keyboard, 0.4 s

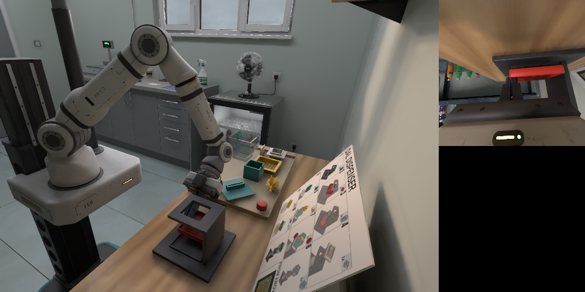R -72 453 502, -39 58 -72, 88 0 -47, 2. Base. Camera 1322, 2 42 91, 100 -4 0

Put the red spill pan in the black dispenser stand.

> a7 f6 s30 x2
